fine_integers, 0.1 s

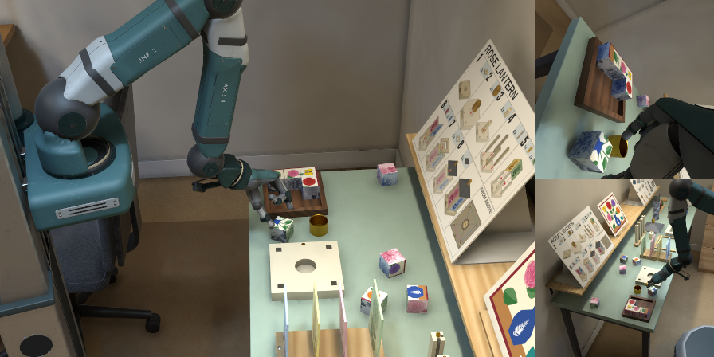R 452 14 71, 33 -39 -86, 80 60 3, 36, tips 15 12 125, 15 82 126, 6 43 74. Base. Camera 107 -1202 1129, 20 77 -60, 96 -29 -4
45199,1402,7053,11924,23515,-2822,3616,1521,1165,12460,1491,8220,12565,649,4341,7434,0,0,0

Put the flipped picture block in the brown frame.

44971,838,7503,16100,22812,-844,3608,1518,1127,12461,1495,8259,12566,650,4345,7394,20,21,2
